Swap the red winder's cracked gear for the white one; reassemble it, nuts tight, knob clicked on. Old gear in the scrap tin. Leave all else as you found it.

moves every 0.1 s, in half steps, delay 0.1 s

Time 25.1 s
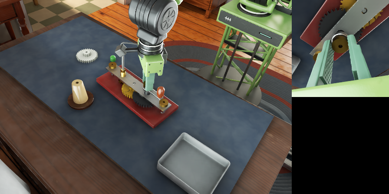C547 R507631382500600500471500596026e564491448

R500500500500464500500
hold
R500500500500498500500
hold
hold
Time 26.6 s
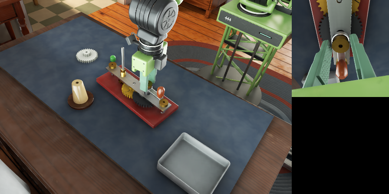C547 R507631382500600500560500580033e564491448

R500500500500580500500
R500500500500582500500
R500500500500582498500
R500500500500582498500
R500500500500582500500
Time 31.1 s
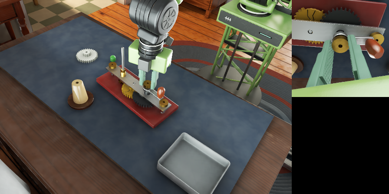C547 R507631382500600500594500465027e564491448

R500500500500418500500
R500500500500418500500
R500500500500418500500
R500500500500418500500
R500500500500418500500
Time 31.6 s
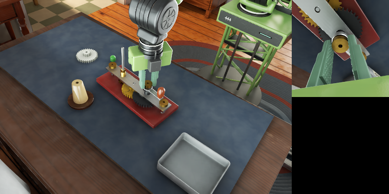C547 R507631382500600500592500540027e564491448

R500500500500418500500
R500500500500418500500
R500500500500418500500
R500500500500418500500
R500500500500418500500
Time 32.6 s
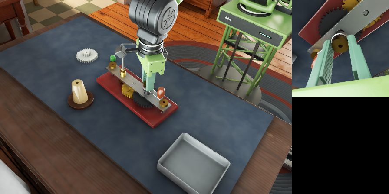C547 R507631382500600500463500593027e564491448

R500500500500514500506
R500500500500562500500
R500500500500580500500
R500500500500582500500
R500500500500582500500
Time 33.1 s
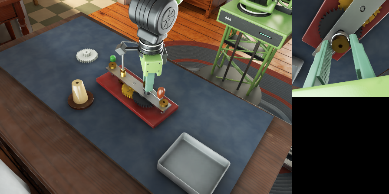C547 R507631382500600500493500600033e564491448

R500500500500582500500
R500500500500582500500
R500500500500582500500
R500500500500582500500
R500500500500580500500
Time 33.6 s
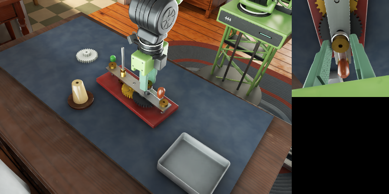C547 R507631382500600500565500576033e564491448

R500500500500580500500
R500500500500582500500
R500500500500582500500
R500500500500582500500
R500500500500582500500
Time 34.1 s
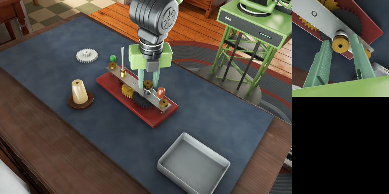C547 R507631382500600500600500510033e564491448

R500500500500582498500
R500500500500580498500
R500500500500580500500
R500500500500582500500
R500500500500582500500
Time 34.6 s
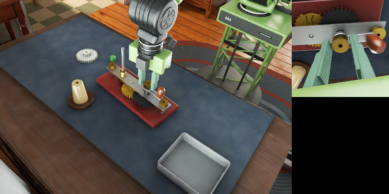C547 R507630382500600500578500438033e564491448

R500500500500582500500
R500500500500582500500
R500500500500582500500
R500500500500582500500
R500500500500582500500
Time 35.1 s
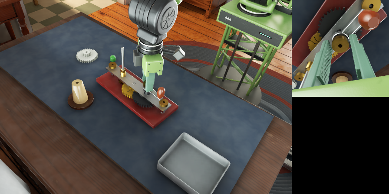C547 R507631382500600500520500402033e564491448

R500500500500580500500
R500500500500580500500
R500500500500582500500
R500500500500582500500
R500500500500582500500
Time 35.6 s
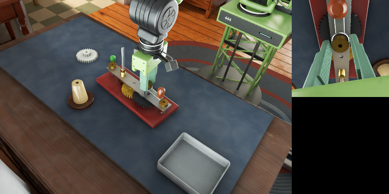C547 R507631382500600500440500420033e564491448

R500500500500582500500
R500500500500582500500
R500500500500582500500
R500500500500580500500
R500502500500560500500
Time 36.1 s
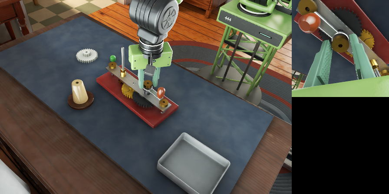C547 R507630382500600500401500485033e564491448

R500500500500528500500
hold
hold
R500500500500494500491
R500500500500464500500
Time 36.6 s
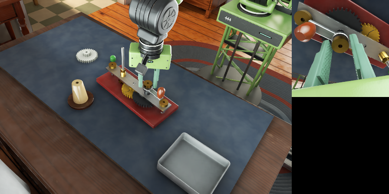C547 R507631382500600500400500504033e564491448

R500500500500434500500
R500500500500420500500
R500500500500418500495
R500500500500418500495
R500500500500418500500
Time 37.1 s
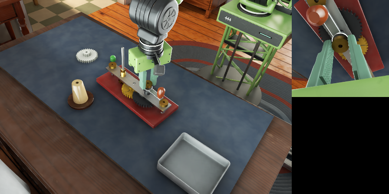C547 R507631382500600500417500444027e564491448

R500500500500418500500
R500500500500420500500
R500500500500420500500
R500500500500418500500
R500500500500418500500
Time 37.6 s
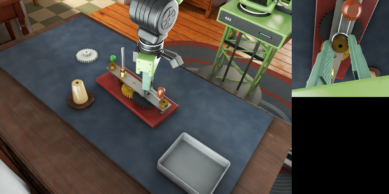C547 R507631382500600500479500402027e564491448

R500500500500418500500
R500500500500418500500
R500500500500418500500
R500500500500418500500
R500500500500418500500
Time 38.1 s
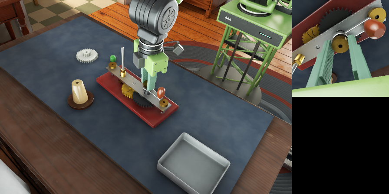C547 R507630382500600500554500416027e564491448

R500500500500418500500
R500500500500418500500
R500500500500418500500
R500500500500418500500
R500500500500418500500
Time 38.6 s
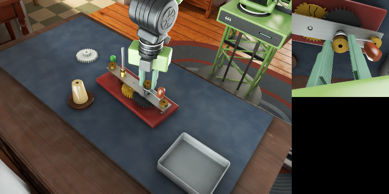C547 R507630382500600500597500477027e564491448

R500500500500420500500
R500500500500420500500
R500500500500418500500
R500500500500418500500
R500500500500418500500
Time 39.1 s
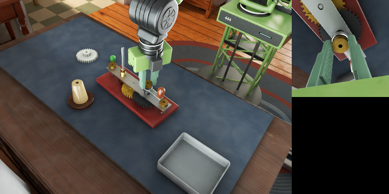C547 R507630382500600500586500551027e564491448

R500500500500418500500
R500500500500418500500
R500500500500418500500
R500500500500418500500
R500500500500418500500
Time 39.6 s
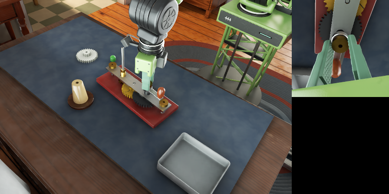C547 R507630382500600500526500597027e564491448

R500500500500418500500
R500500500500418500500
R500500500500420500500
R500500500500440500510
R500500500500500500506
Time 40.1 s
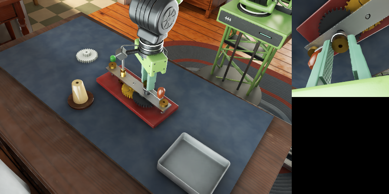C547 R507630382500600500453500588027e564491448

R500500500500556500500
R500500500500578500500
R500500500500582500500
R500500500500582500500
R500500500500582500500
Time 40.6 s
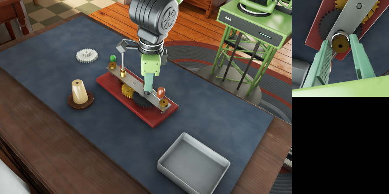C547 R507630382500600500505500600033e564491448

R500500500500582500500
R500500500500582500500
R500500500500582500500
R500500500500582500500
R500500500500580500500
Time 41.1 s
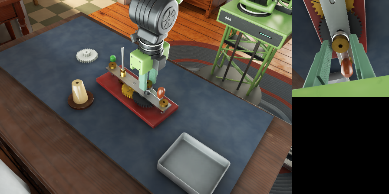C547 R507630382500600500574500568033e564491448

R500500500500580500500
R500500500500582500500
R500500500500582500500
R500500500500582500500
R500500500500582500500
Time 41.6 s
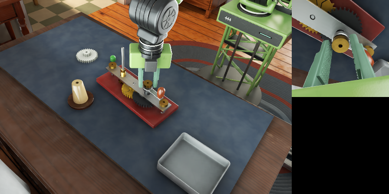C547 R507630382500600500600500497033e564491448

R500500500500582500500
R500500500500580500500
R500500500500580500500
R500500500500582500500
R500500500500582500500
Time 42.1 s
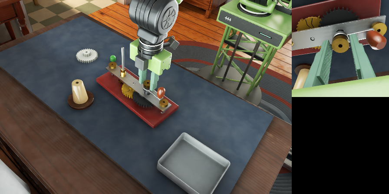C547 R507630382500600500570500429033e564491448

R500500500500582500500
R500500500500582500500
R500500500500582500500
R500500500500582500500
R500500500500582500500
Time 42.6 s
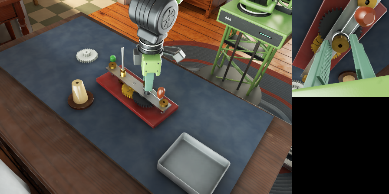C547 R507630382500600500500500400033e564491448

R500500500500580500500
R500500500500580500500
R500500500500582500500
R500500500500582500500
R500500500500582500500
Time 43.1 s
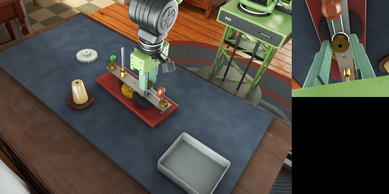C547 R507630382500600500431500428033e564491448

R500500500500582500500
R500500500500582500500
R500500500500582500500
R500500500500550500491
R500500500500486500500
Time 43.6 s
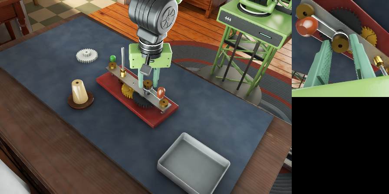C547 R507630382500600500400500494033e564491448

R500500500500436500500
R500500500500418500494
R500500500500418500500
R500500500500418500500
R500500500500418500500
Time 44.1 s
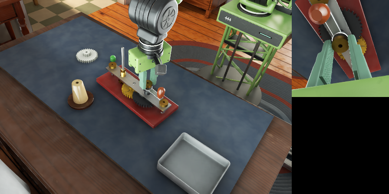C547 R507630382500600500421500439027e564491448

R500500500500418500500
R500500500500418500500
R500500500500418500500
R500500500500418500500
R500500500500420500500
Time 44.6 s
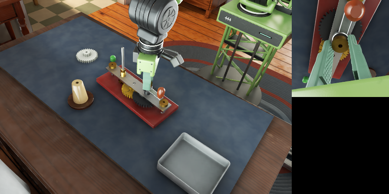C547 R507630382500600500478500402027e564491448

R500500500500420500500
R500500500500418500500
R500500500500418500500
R500500500500418500500
R500500500500418500500
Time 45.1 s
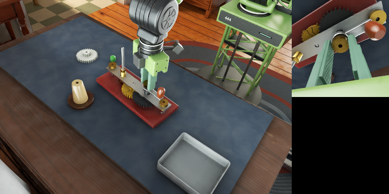C547 R507630382500600500559500419027e564491448

R500500500500418500500
R500500500500418500500
R500500500500418500500
R500500500500418500500
R500500500500418498500
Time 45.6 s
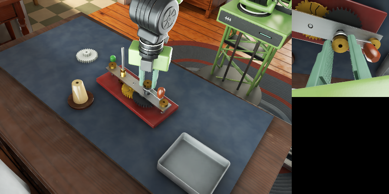C547 R507630382500600500597500475027e565491448

R500500500500418498500
R500500500500418500500
R500500500500420500500
R500500500500420500500
R500500500500418500500
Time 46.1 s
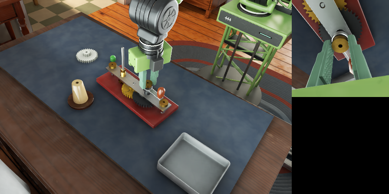C547 R507630382500600500583500556027e564491448

R500500500500418500500
R500500500500418500500
R500500500500418500500
R500500500500418500500
R500500500500418498500
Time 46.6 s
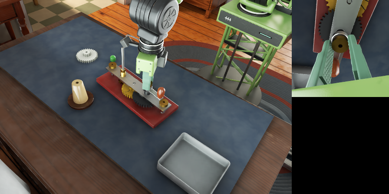C547 R507630382500600500520500598027e565491448

R500500500500418498500
R500500500500418500500
R500500500500418500500
R500500500500440500500
R500500500500474500500
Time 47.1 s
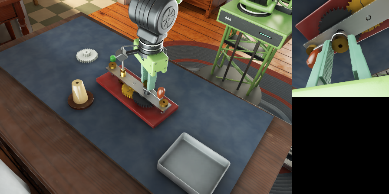C547 R507630382500600500447500585027e564491448

hold
hold
R500500500500534500510
R500500500500568500506
R500500500500580500500
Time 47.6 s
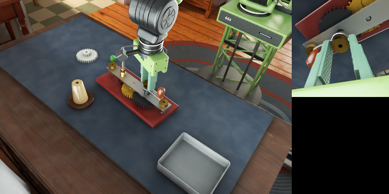C547 R507630382500600500457500591035e564491448

R500500500500582500500
R500500500500582500500
R500500500500582500500
R500500500500582500500
R500500500500582500500
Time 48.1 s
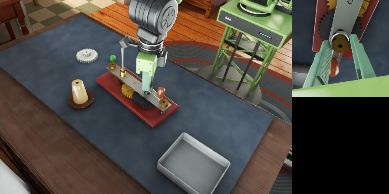C547 R507630382500600500533500595033e564491448

R500500500500582500500
R500500500500582500500
R500500500502580500500
R500500500502580500500
R500500500500582500500
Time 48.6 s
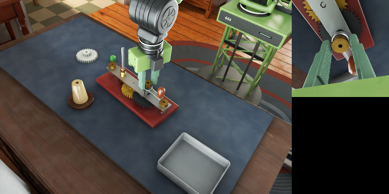C547 R507630382500600500589500545033e564491448

R500500500500582500500
R500500500500582500500
R500500500500582500500
R500500500500582500500
R500500500500580500500
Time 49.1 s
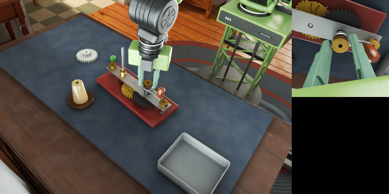C547 R507630382500600500597500477033e564491448

R500500500500580500500
R500500500500582500500
R500500500500582500500
R500500500500582500500
R500500500500582500500
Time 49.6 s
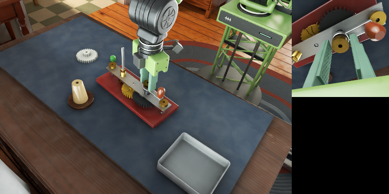C547 R507630382500600500548500412033e564491448

R500502500500582500500
R500500500500582500500
R500498500500582500500
R500500500500580500500
R500500500500580500500
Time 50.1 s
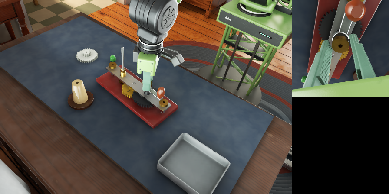C547 R507630382500600500473500404033e564491448

R500500500500582500500
R500500500500582500500
R500500500500582500500
R500500500500582500500
R500500500500582500500
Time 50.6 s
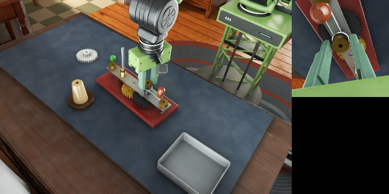C547 R507630382500600500413500450033e564491448

R500500500500582500500
R500500500500560500467
R500500500500498500500
R500500500500444500500
R500500500500422500500
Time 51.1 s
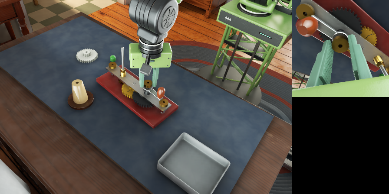C547 R507630382500600500401500483028e564491448

R500500500500418500500
R500500500500418500500
R500500500500418500500
R500500500500418500500
R500500500500418500500
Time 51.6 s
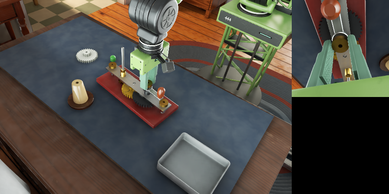C547 R507630382500600500441500420027e564491448

R500500500500418500500
R500500500500418500500
R500500500500418500500
R500500500500418500500
R500500500500418500500
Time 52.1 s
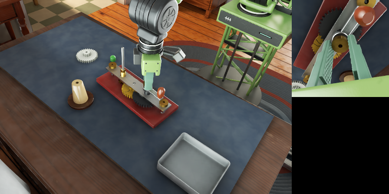C547 R507630382500600500506500400027e564491448

R500500500500418500500
R500500500500418500500
R500500500500420500500
R500500500500420500500
R500500500500418500500
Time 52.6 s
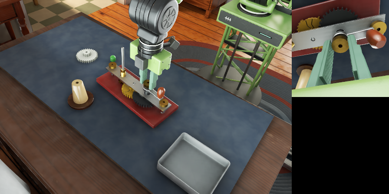C547 R507630382500600500578500438027e564491448

R500500500500418500500
R500500500500418500500
R500500500500418500500
R500500500500418500500
R500500500500418500500
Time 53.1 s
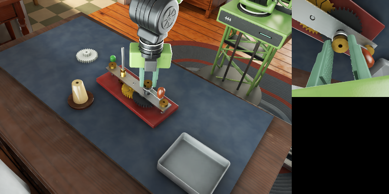C547 R507630382500600500599500511027e565491448

R500500500500418500500
R500500500500418500500
R500500500500418500500
R500500500500418498500
R500500500500420498500
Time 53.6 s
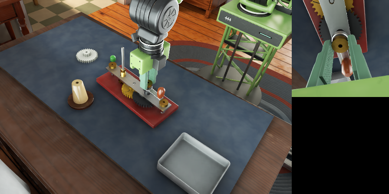C547 R507630382500600500564500577027e565491448

R500500500500420500500
R500500500500418500500
R500500500500418500500
R500500500500418500500
R500500500500418500500
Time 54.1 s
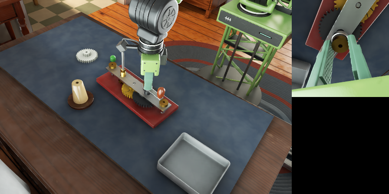C547 R507630382500600500492500600027e564491448

R500500500500418500500
R500498500500434500500
R500496500500466500500
R500496500
hold
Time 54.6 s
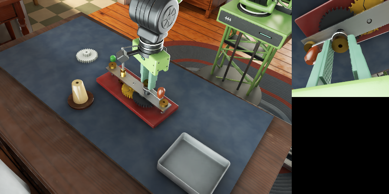C547 R507630382500600500442500582027e565491448

hold
R500476500
R500450500
R502430500
R504428499500502500500
R521446498500508500500
